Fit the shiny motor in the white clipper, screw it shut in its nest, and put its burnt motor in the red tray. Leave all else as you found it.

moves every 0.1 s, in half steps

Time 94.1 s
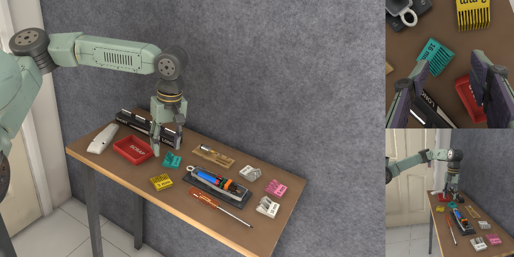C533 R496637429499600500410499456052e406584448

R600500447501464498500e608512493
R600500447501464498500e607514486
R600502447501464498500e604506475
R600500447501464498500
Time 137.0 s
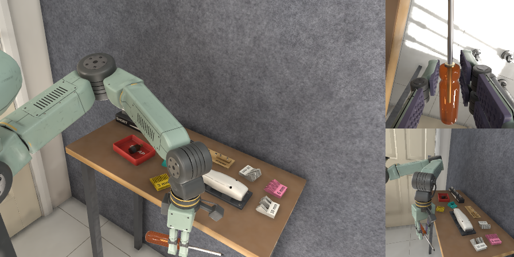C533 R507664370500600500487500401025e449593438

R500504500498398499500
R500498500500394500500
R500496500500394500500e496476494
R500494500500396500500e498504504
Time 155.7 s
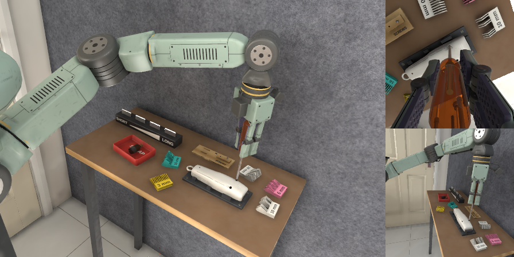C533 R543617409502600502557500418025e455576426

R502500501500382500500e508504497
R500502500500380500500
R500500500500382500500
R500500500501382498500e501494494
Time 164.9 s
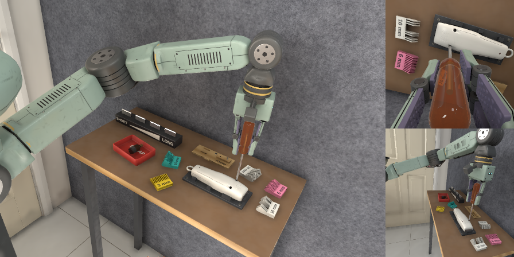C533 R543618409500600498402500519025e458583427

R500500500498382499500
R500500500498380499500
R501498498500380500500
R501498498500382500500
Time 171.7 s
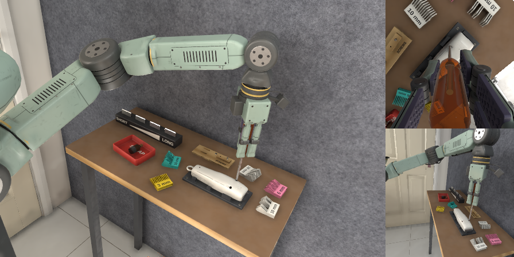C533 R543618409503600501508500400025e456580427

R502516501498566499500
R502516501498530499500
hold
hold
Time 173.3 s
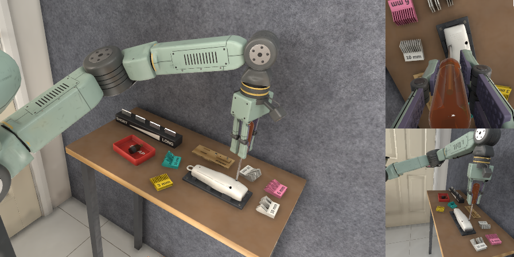C533 R543618409502600498423501436025e457584429

R503516499499544502500
R503516499500542500500
R502516501500532500500
R502502501498490499500
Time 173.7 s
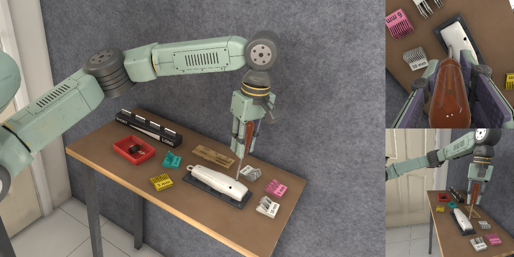C533 R543618409501600498411500455025e458585429

hold
R502502501500492500500
hold
hold
R500498500
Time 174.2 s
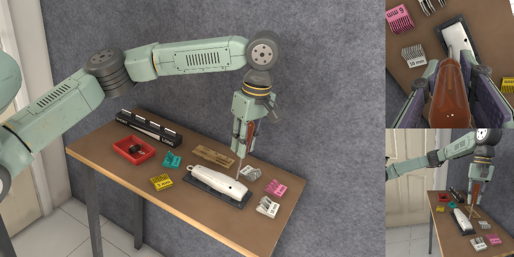C533 R543618409501600498415500447025e458585428

R500490500499500497500
R500474500
R499464502500492500500
R498472508500452500500
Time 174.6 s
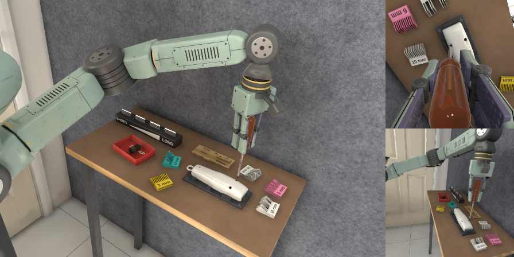C533 R543614410502600498416500446025e458583427

R498488517500410500500
R498496526500386500500
R498498526500382500500
R497498523500382500500
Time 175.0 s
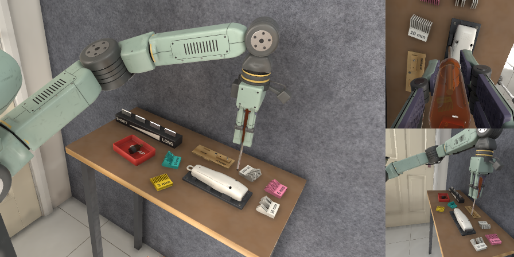C533 R543612414503600500473500404025e456579427

R497498525500380500500
R498498526500380500500
R499500524500382500500
R498500526500380500500
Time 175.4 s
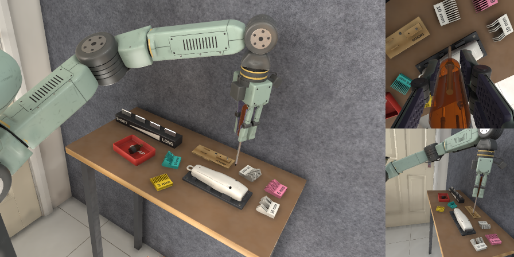C533 R542612419502600502555500416025e454576426

R498500526500380500500
R497500525500380500500
R497502523500380500500
R499502524500382500500
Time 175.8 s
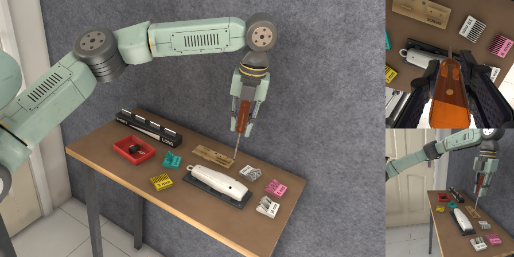C533 R542612424500600503599500486025e454573425

R498502526500382500500
R497500528500384500500e506510501
R497504532500388500500e506514505
R496522554500404500500
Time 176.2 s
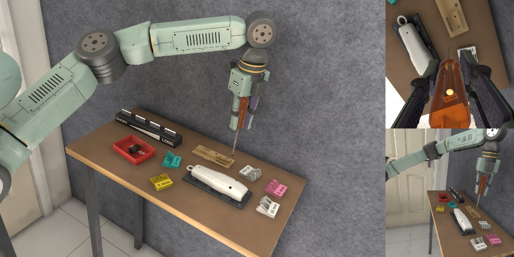C533 R541613430498600502577500564025e455574424

R496536567500428500500
R495542551500460500500
R498538521500484500500
R500528500
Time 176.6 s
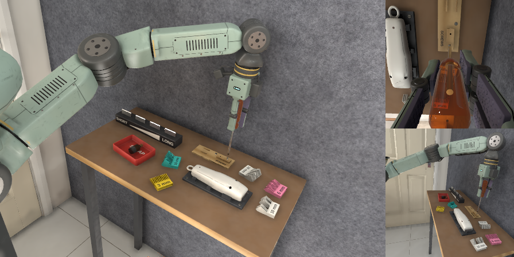C533 R541620440498600501551501586025e454577427

R499518497
R500510500
hold
hold
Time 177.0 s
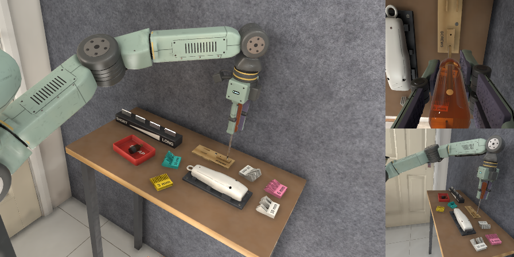C533 R540622439498600501551500586025e454578428

R500498500
R500490500
R500470500
R501454494
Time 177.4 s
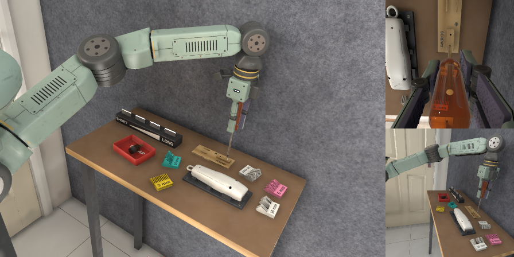C533 R540620440498600501551501586025e454577427

R500456464500502500500
R499466430502504501500
R497472411502504501500
R496478409500504500500
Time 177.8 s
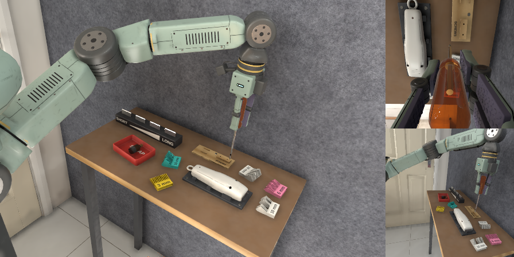C533 R540612428498600502553499585025e454572424

R496486409
R497494411
R499498417
R500502433e510502494
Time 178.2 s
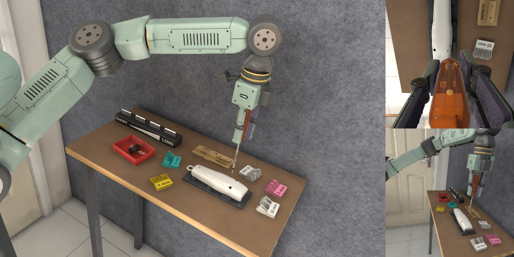C533 R540610410498600502553500585025e454568421

R500506460e510514503
R500510482e507518508
R499508497e503512508
hold
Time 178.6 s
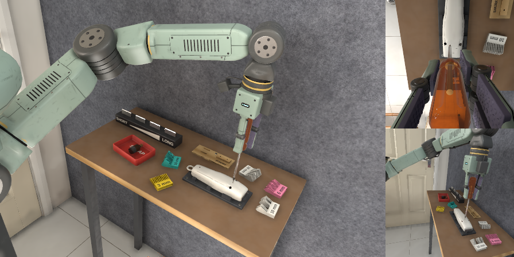C533 R540612404498600502553500584025e455571422

hold
hold
R495500491
R490502484
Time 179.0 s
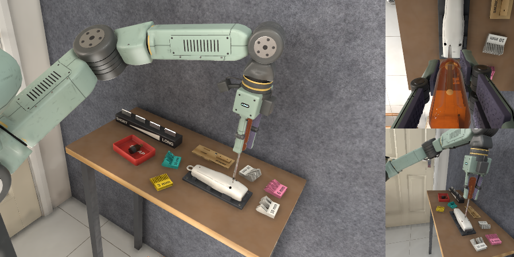C533 R539612404497600501553500585025e455571422

R489508486
R496514494
R500512500
hold
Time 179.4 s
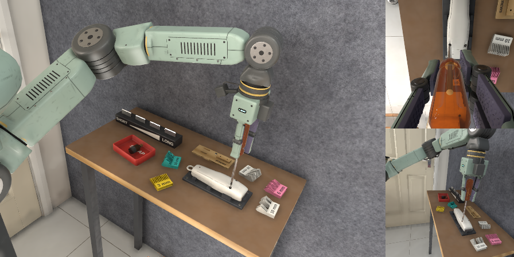C533 R538614402498600501553500585025e454571423

hold
hold
R501504498
R501510498
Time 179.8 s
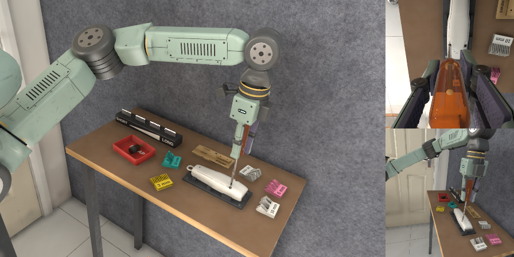C533 R538614402498600501553500585025e454571423

R500514500
R500512500
R500506500
R500502500
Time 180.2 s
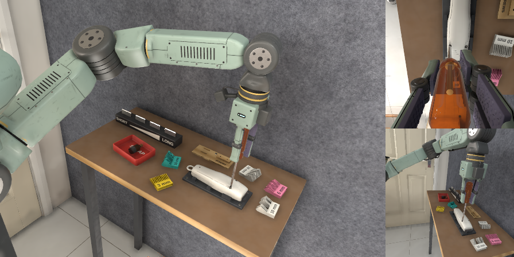C533 R538617402498600502553500585025e454572424

hold
hold
R500510500498508499500
R500518500498522499500
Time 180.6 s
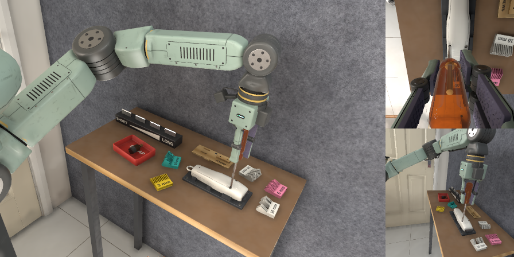C533 R538617402498600501557500582025e454572425

R500516500500560500500
R500516500499600502500
R502516501499620502500
R500516500499624502500
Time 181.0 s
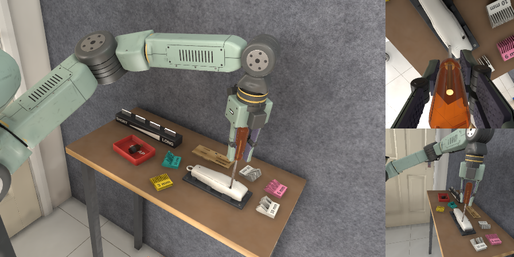C533 R538617402499600503596500528025e454575426

R500516500500624500500
R499516502500628500500
R501516503497628501500
R502516501499626502500
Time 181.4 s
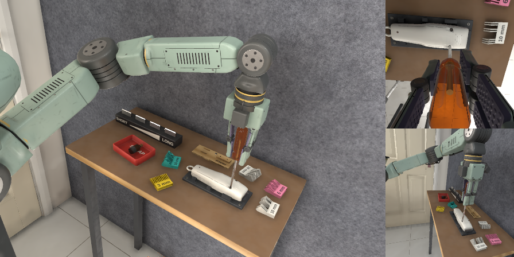C533 R538617402502600502582500443025e454580429

R502516501499626502500
R502516501500628500500e507536512
R502516501500628500500
R502516501500630500500
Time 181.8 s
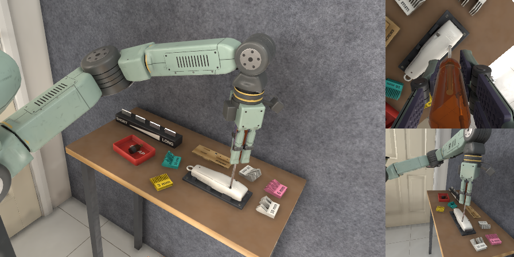C533 R538617402503600501508501400025e456585430

R502516501499628502500
R502516501499628502500e500508504
R503516499499630502500e498508504
R503516499498628499500e503514504
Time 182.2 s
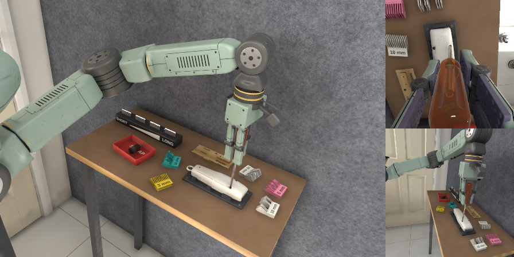C533 R538617402502600499428501431025e456586431

R503516499497628501500e500504500
R503516499497628501500e502504501
R501516498500628500500
R501516498500628500500e503504499
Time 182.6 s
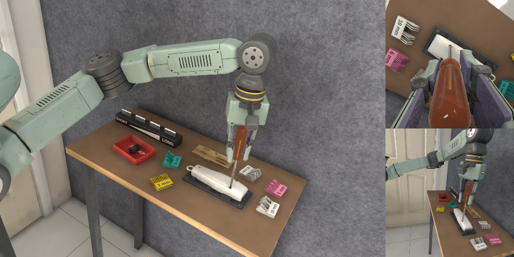C533 R538617402501600499401501513025e457587430

R503516499497628501500e504502497
R503516499497626501500
R503516499499628502500e505504498
R501516498499630502500e501500498
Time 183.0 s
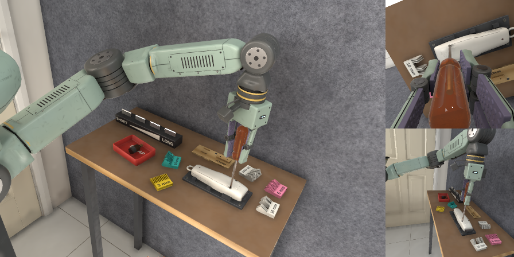C533 R538617402498600499447500585025e458586429

R500516500499628502500e504508500
R500516500499620502500e505518503
R500516500499576502500
R500516500499532502500
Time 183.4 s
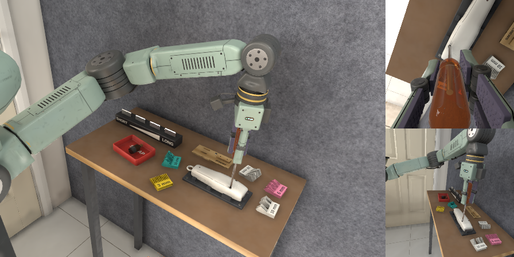C533 R538617402498600501512499599025e458587429

hold
R502516501
R502514501497494501500
R502508501497454501500
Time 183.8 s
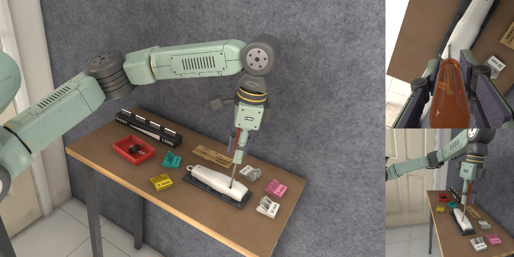C533 R538617402498600500508500600025e459587429

R500502500497410501500
R500500500499388502500
R501500498499380502500
R501500498500380500500
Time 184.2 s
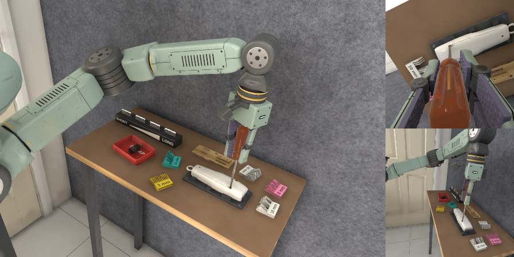C533 R538617402498600498435500576025e457584429

R500500500500382500500
R500500500498380499500
R500500500498380499500
R500500500498382499500
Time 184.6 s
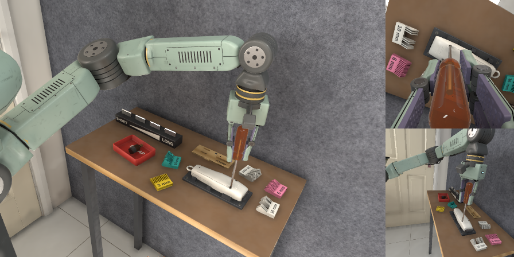C533 R538617402500600498400500502025e455580429

R501500498500382500500
R501500498500380500500e492486498
R500500500498380499500
R500500500498380499500e496498503
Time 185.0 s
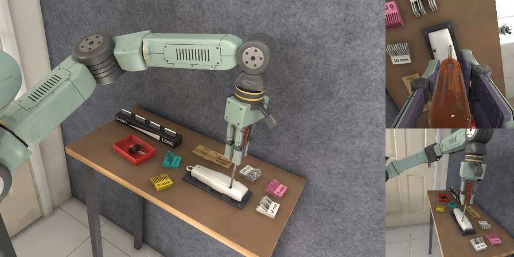C533 R538617402502600499432500427025e453576428

R500500500498380499500e500506504
R501500498500380500500
R500500500498380499500e502504501
R500500500498382499500
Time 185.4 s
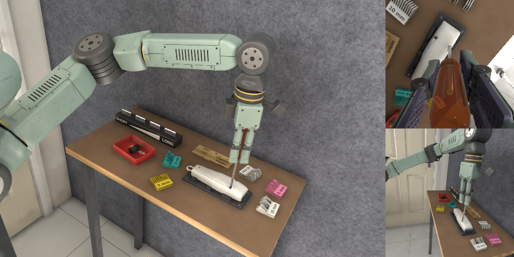C533 R538617402503600500511500401025e453576428

R500502500500382500500e503502499
R501500498500382500500e505502498
R501500498500380500500
R500500500498380499500e504498496
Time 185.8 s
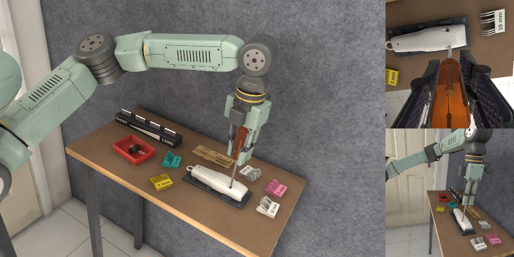C533 R538617402501600502581500442025e453576427

R500500500498382499500e505502498
R500502500500380500500
R500502500500388500500e506502496
R500508500500436500500
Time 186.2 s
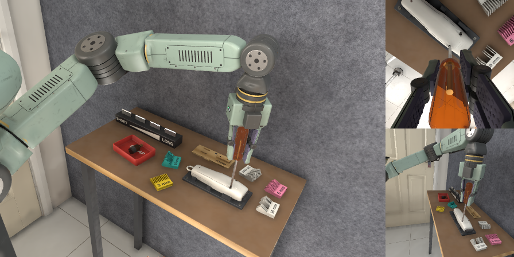C533 R538617402499600503598500517025e454576426

R500514500500494500500
R500514500500556500500e503522513
R500514500499600502500
R501516503497624501500
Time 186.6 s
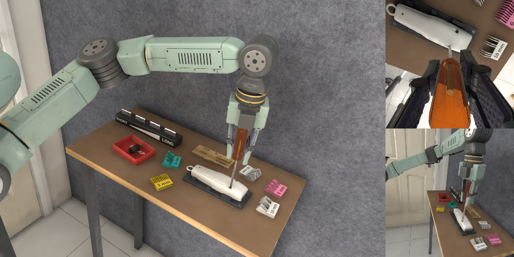C533 R538617402501600503596500474025e455579428

R501514503497628501500e498522513
R502514501500630500500
R502516501500630500500
R502514501500628500500
